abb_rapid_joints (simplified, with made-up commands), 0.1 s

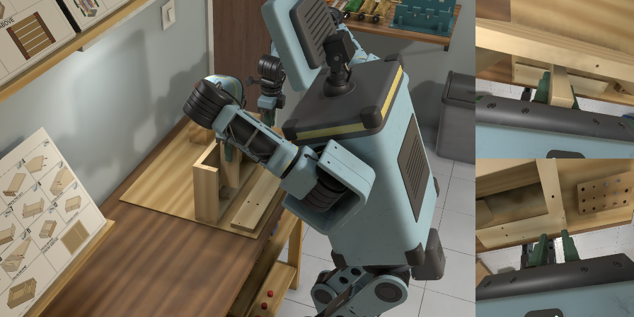R joints 135 56 -107 136 -81 82 -101, 347 -217 198, 1 0 -100, -1 -100 0, 24. L joints 142 2 -118 101 -62 62 82, 407 -32 181, -1 1 -100, -2 -100 -1, 18. Torso joints 437. Base. Camera -193 1407 1281, 30 -76 -58, -93 -37 0
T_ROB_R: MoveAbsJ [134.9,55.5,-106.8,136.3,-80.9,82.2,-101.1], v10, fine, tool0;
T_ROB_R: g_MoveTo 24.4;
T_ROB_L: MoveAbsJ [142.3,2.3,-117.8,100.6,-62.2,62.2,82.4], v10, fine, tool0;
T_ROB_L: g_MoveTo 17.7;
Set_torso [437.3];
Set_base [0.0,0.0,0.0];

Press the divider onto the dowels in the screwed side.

T_ROB_L: MoveAbsJ [141.9,2.2,-118.1,100.6,-62.7,61.7,82.6], v50, fine, tool0;
T_ROB_L: g_MoveTo 1.2;
